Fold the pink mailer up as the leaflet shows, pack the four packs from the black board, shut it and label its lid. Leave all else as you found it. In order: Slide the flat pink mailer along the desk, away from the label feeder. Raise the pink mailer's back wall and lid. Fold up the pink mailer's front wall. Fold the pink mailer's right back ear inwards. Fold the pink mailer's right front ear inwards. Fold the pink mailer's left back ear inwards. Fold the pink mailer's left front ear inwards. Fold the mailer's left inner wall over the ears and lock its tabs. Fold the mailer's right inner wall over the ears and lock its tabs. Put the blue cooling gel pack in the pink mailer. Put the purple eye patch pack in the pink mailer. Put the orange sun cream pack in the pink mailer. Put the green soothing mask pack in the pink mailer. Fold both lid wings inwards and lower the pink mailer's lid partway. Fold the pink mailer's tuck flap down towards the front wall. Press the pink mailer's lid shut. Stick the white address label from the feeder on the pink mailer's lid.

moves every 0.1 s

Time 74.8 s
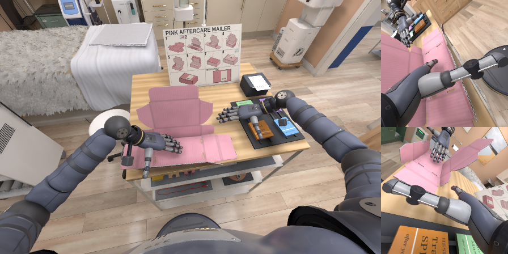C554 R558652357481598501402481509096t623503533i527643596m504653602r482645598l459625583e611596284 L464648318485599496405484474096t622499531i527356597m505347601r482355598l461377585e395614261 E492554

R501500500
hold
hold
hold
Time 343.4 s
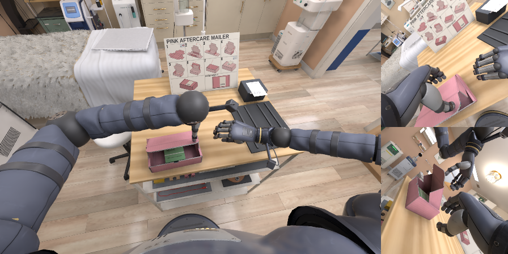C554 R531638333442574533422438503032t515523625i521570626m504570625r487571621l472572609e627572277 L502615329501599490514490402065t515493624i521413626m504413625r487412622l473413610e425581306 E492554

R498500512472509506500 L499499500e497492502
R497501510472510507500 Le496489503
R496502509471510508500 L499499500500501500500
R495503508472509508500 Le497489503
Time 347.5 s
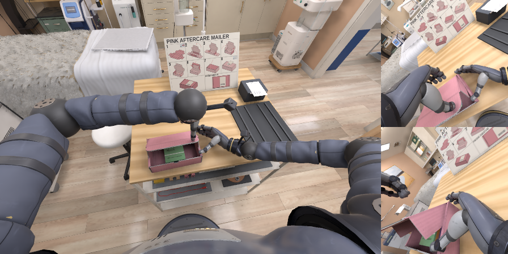C554 R507646337402514484486510598096t515480618i521611621m504614621r487614618l472611597e611591289 L501615329501599490513490401066t515494624i521413626m504413625r487412622l473413610e422572307 E492554

R494499498t500502501i500498501m500498501
R495500498t500510503i500495502m500496501
R496501498t500498499i500503499m500501499
R497501499t500495498 Lt500501499
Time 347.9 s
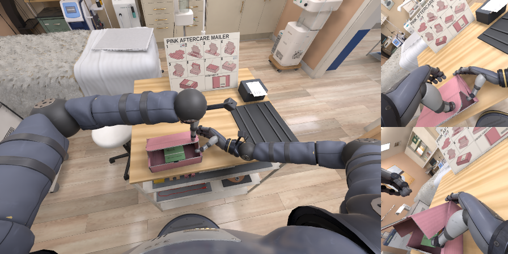C554 R505645336402514484486510598096t515489622i521607623m504610622r487614618l472611597e611592289 L501615329501599490513490401066t515494624i521413626m504413625r487412622l473413610e422572307 E492554

R497501499m500503499
R498502498
R500502498
Lt500500501
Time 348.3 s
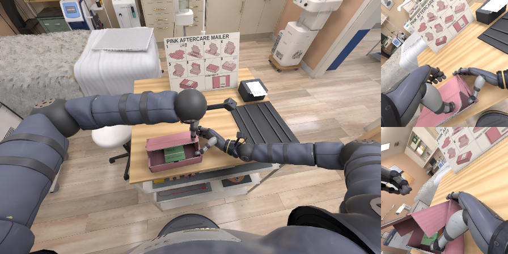C554 R504646336402514484486510598096t515481619i521613620m504613621r487614618l472611597e610593289 L501615329501599490513490401066t515494624i521413626m504413625r487412622l473413610e422572307 E492554

R500501499500499500500
hold
hold
L501505495
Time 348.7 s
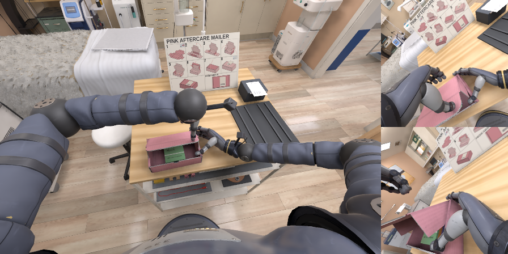C554 R504646335402514484485510598096t515481619i521613620m504613621r487614618l472611597e610593289 L501615329501599490513490401066t515494625i521413626m504413625r487412622l473413610e422572307 E492554

L502510490
Rr500499500 L502513487
L502513488
L502514490t499501500
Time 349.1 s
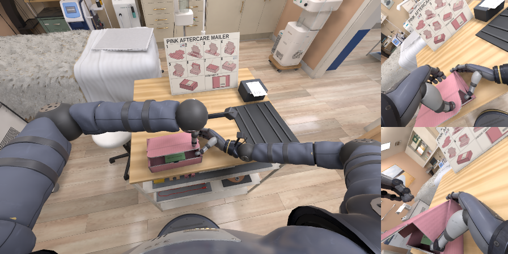C554 R504646335402514484485510598096t515481619i521613620m504613621r487613618l472611597e610593289 L501619326501599490513490401065t515493625i521413626m504413625r487412622l473413610e423576307 E492554

Rr500501500 L502515492
R500499500 L502516493502499500500
Rt504500500 L501518494504500501500
Rt505500501i500499500 L500518496507500501500
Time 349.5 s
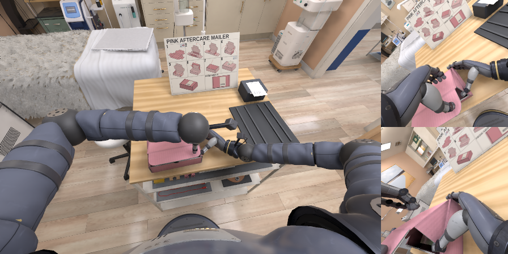C554 R504647335402514484485510598096t511481618i521613620m504613621r487614618l472611597e610593289 L502625322502600491514491401066t515494625i521413626m504413625r487412622l473413610e424580306 E492554

Rt506500501 L500518499511500502500e504505499
Rt507500501 L499517501513500502500e505505499
Rt508500501 L499516504513500502500t500499500e504503500
Rt509500501 L497515508508500502500e501504499
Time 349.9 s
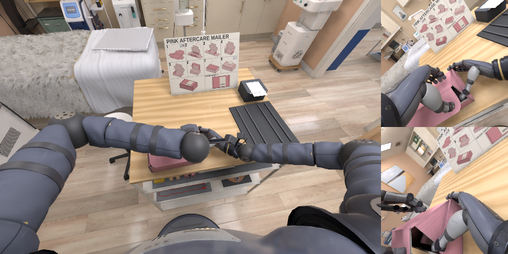C554 R504647335402514484485509598096t511481619i521612620m504613621r487614618l472611597e610593289 L502631323500600506514506401066t514494624i521413626m504413625r487412622l473413610e425581305 E492554

L496513513503500501500e497503498
Rt509501500r500499500 L496511515498500500500t501499500e494501498
L496507514495500499500e494499499
Rr501496501 L497503510496499499500t501494500
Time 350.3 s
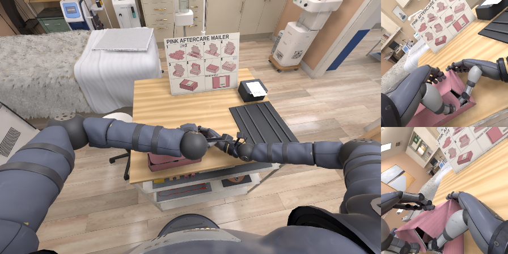C554 R504646336402514484485510598096t520481619i521612620m504614621r487617617l472611597e610593289 L501636328499600506513506401071t515499624i521413626m504413625r487412622l473413610e424582305 E492554

Rt500501500 Lt501492501
Rt497500500i500501499l500498502 Lt501491501
Rt496504501i500499500r501497501l500496503 L499500503501500500500t501490501
Rt496508503i499497501m500497501 Lt501488501
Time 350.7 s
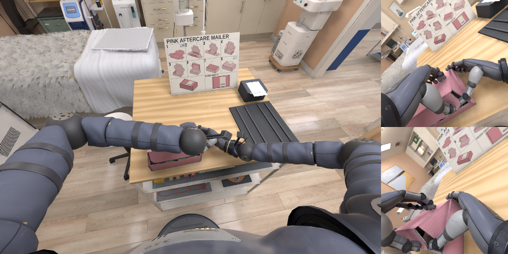C554 R504646336402514484485510598096t518482619i521613619m504615621r487617616l472609599e610592289 L501636328500600504514504401071t515499624i521413626m504413625r487412622l473413610e424582305 E492554

Rt498512503i499495502m500495501 Lt501488500
Rt500511503i500495502m500494501r501495502 Lt501488500
Rt501509503 Lt501488500
Rm500493502
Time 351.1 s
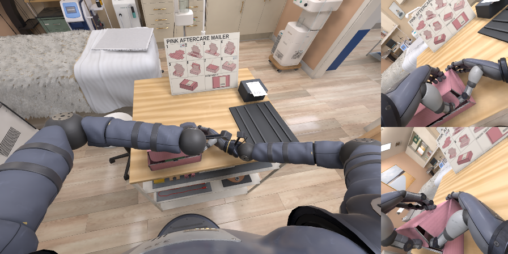C554 R504646336402514484485510598096t518486621i522610621m503615620r487618616l472607600e610592289 L501636328500600504514504401067t515495624i521413626m504413625r487412622l473413610e423582305 E492554

Rt501507502i499497501
Rt501506502i498498501 Lt502489500
Rt501503501i498499500m500496501r500496502 L499500503
Rt501502501i499500500 L499501503503501500500t502489500
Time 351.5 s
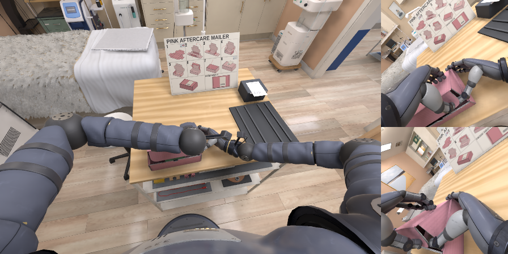C554 R504646336402514484485509598096t519485621i521611620m503616621r486618616l472607600e610592289 L501636328500600504513504401067t515495624i521413626m504413625r487412622l473412610e423582305 E492554

Rt501501500 L499502504505502501500
R500502497t501500500i499501500r501495502 L499502504504501501500t502488500
Rt501500500
Rt501499500
Rm501496501 Lt501487500
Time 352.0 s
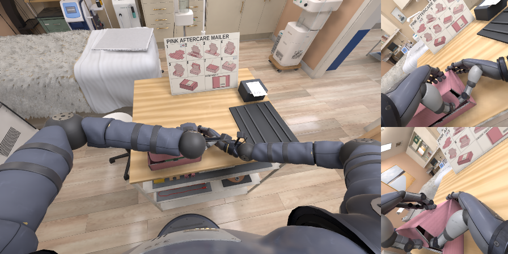C554 R504646336402514484485509598096t517486621i521612620m503616620r486618616l472607600e610593289 L501636328499600507511507401068t515496624i521413626m504413625r487412622l473412610e423582305 E492554

R501502498t501498500 Lt501486500
R503502499499496500500
R505502500499492500500t500498499i499500499m500496501r501496502
R506503502499490499500t500499499i499501499 Lt501487500
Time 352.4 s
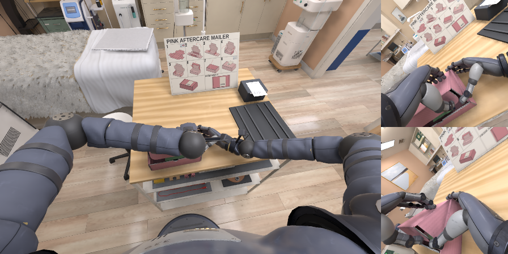C554 R505646336404513477478509597096t518483620i521612620m503616620r486617616l472607600e609590292 L501637329499600508511508401063t515491624i521413626m504413625r487412622l473412610e423582305 E492554

R506503502499490499500t499499499m500497501
R507503501499490499500t501502501i499498501m500495501r500496502 Lt501492500
R506503501499490499500t498507502i500496502m500496501r501496501
R504504501499493499500t498510503i500495502m500495501 Lt501494500
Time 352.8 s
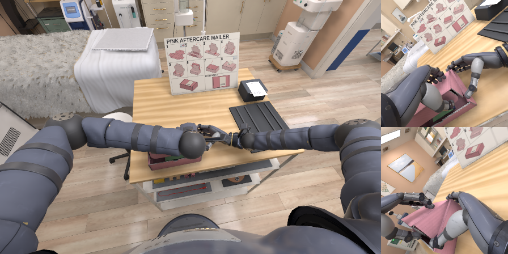C554 R507646337408514463464509593096t517487621i521612620m504615621r488615617l472607600e606585299 L501637329499600508511508401061t515489624i521413626m504413625r487412622l473412609e424582305 E492554

Rt498495498i501500500m500498501r500498501l500504497 Lt501495500
Ri500501500m500498501 Lt501496501
Rr499498501 Lt501497501
Lt501497500
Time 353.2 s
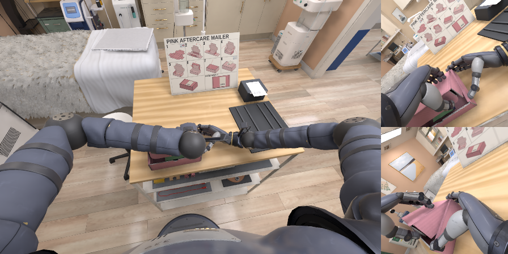C554 R508646337408514462463509593096t515481619i522613620m505616621r488616617l472611598e605584300 L501636329499600508511508401063t515491625i521413626m504413625r487412622l473412609e423582305 E492554

Rm499496501 L499502502502499500500t501497500
Rr499497501 L499506501503499500500t501497500
R501502498i499500500m499496501r499497501 L500509499504500500500t501497500
Rr499496501 L500510497504500501500t501497500
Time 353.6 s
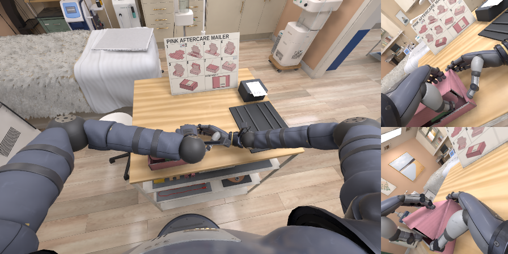C554 R508646337408514462463509593096t516481619i521613620m504615621r487615617l472611597e605584300 L501638328499599512512512401066t516493625i521413626m504412625r487412622l473412609e424583304 E492554

Rm499495501 L500511497503500501500t500497500
Ri500499500 L500512497
Rr500496502 L500511498i500501500r500505500l500504500
Rm499495502r500496502 Lt500492500i500504500m500503501l500504500
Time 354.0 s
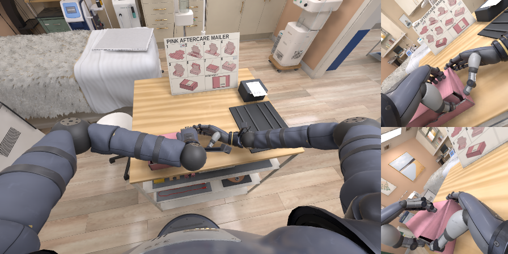C554 R508646337408514462463509593096t516481619i521613620m504614621r487615617l472611597e605584300 L501641327499599516512516402069t516495625i521412625m504410624r487415622l473415610e425586304 E492554

Lt500490500l500502499
Lt500489500i500505500m500504501l499498498
Rr500495502 Lt500488499i500505500
Lt500487499i500506500
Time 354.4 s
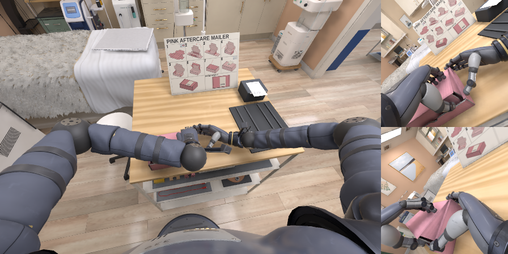C554 R508646337408514462463509593096t516481619i521613620m504614622r487614618l472611597e605584300 L501641327498599516512516402068t516494625i521413625m504411625r487417622l473417610e425586304 E492554

Rm500495501 Lt500486499i500507500m500505500
Lt500486499i500508500m500506500r500502500l500501500
Lt500490500i500506500
Rm499495501 Lt500494500i500504500m500504501
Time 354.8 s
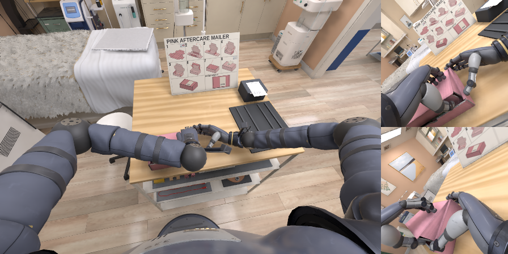C554 R508646337408514462463509593096t515481619i521613620m504613622r488614618l472611597e606584300 L501641327499599516512516402064t515492624i521414625m504412624r487418622l472416609e425586304 E492554

Rr500496501 Lt500495500
Lt500497501i500501501m500502501r500499500l500499500
L499504499496499500500t500503501i500496501m500497501r500492500l500495500
L500504498495499500500t500509500i500491500m500492501r500485500l500487497
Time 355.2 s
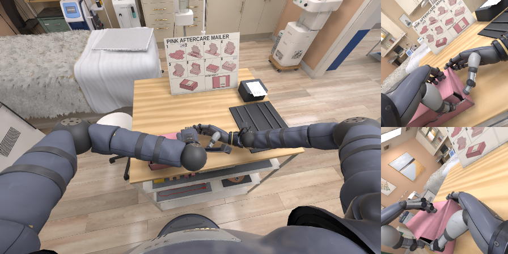C554 R508646337408514462463509593096t515481619i521613620m504613622r488614618l472611597e605584300 L501641327498599515512515402071t515497625i521411626m504410625r487413622l472412609e425586304 E492554

L500503498495500499500t500508500i500490500m500491501r500485499l500487496
L499503498495500499500t500507499i500491499m500492500
L499503497i501494499m501495500l500497499
L500503497497500500500e500498501
